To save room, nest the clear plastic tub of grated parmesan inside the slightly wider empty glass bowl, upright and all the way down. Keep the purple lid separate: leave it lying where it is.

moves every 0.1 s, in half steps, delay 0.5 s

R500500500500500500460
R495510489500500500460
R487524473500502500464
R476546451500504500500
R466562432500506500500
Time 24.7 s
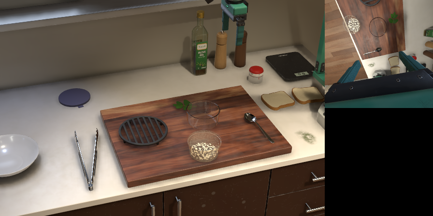C534 R551712665500600500471500596110

R462578418500506500500
R457588411500506500500
R458596408500506500500
R455600408500508500500
R458604408
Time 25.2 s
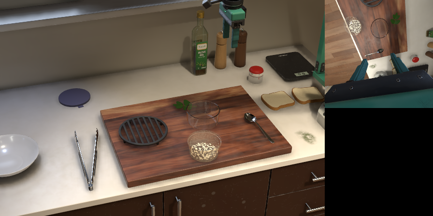C534 R548716660500600500473500596066

R458606413499508503500
R460608416499506503500
R462610418499508503500
R463614424500506500500
R465618427500506500500
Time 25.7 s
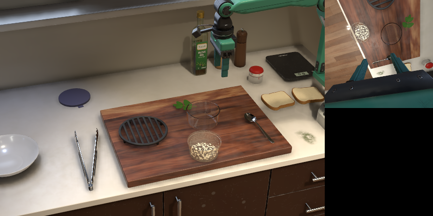C534 R539735642501600500477500597066

R470614438500506500500
R477606449500508500500
R483586463
R489566476498506501500
R491542487
